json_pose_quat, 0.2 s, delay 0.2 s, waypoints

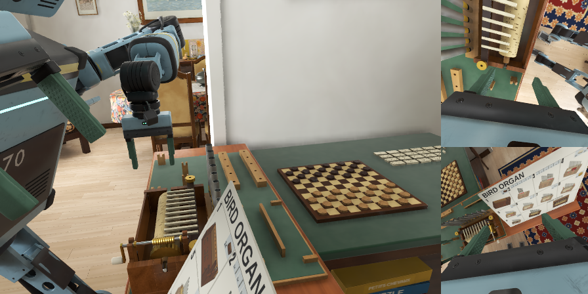R 402 -294 365, 49 11 -86, 3 -99 -11, 110. L 333 126 175, 1 -1 -100, -98 -21 -1, 80. Base. Camera 561 -511 453, -8 93 -36, 100 7 -5
{"right": {"position": [0.402, -0.294, 0.365], "rotation": [0.056, -0.966, 0.001, -0.254], "gripper": 0.110}, "left": {"position": [0.333, 0.126, 0.175], "rotation": [0.000, 0.777, -0.629, 0.005], "gripper": 0.080}, "base": [0.000, 0.000, 0.000]}

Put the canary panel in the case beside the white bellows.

{"right": {"position": [0.401, -0.294, 0.365], "rotation": [0.055, -0.966, 0.001, -0.254]}, "left": {"position": [0.344, 0.229, 0.220], "rotation": [0.001, 0.777, -0.629, 0.002], "gripper": 0.079}}
